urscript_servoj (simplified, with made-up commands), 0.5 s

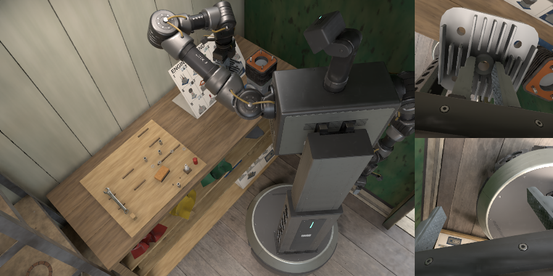R joints 17 28 -123 58 0 -25 -136, 106 -322 538, 0 0 -100, -97 26 0, 110. L joints 130 49 -121 131 -74 19 44, 411 327 1201, 0 0 -100, 84 -55 0, 24. Torso joints 891. Base. Camera -636 340 2332, 52 6 -85, -4 -100 -9
right: servoj([0.2982, 0.4854, -2.1482, 1.0040, -0.0045, -0.4415, -2.3740])
right: rq_move(0)
left: servoj([2.2623, 0.8484, -2.1194, 2.2790, -1.2834, 0.3287, 0.7761])
left: rq_move(199)
set_torso([0.891])
set_base([0.000, 0.000, 0.0000])

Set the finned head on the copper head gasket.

right: servoj([0.2977, 0.4864, -2.1490, 1.0074, -0.0018, -0.4452, -2.3748])
left: servoj([2.1216, 0.5573, -2.0531, 2.0250, -1.2152, 0.3370, 1.4945])
left: rq_move(189)
set_base([0.000, 0.000, -0.0001])
